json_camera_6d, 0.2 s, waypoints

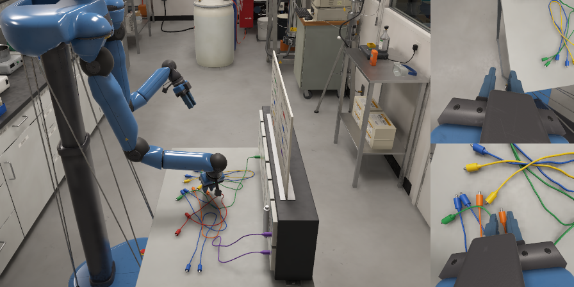R -33 196 1821, -19 54 82, 90 -24 36, 20. L -122 -201 2151, 49 83 27, -33 47 -82, 28. Base. Camera 1094, -3 -87 -49
{"right": {"position": [-0.033, 0.196, 1.821], "rotation": [-0.388, -0.811, 0.438, 0.901, -0.236, 0.363], "gripper": 0.020}, "left": {"position": [-0.122, -0.201, 2.151], "rotation": [0.803, -0.315, -0.506, -0.332, 0.468, -0.819], "gripper": 0.028}, "base": [0.000, 0.000, 0.000]}

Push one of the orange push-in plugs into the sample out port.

{"right": {"position": [-0.032, 0.208, 1.827], "rotation": [-0.382, -0.812, 0.441, 0.905, -0.232, 0.356], "gripper": 0.021}, "left": {"position": [-0.122, -0.201, 2.151], "rotation": [0.803, -0.315, -0.506, -0.332, 0.468, -0.819], "gripper": 0.028}, "base": [0.000, 0.000, 0.000]}
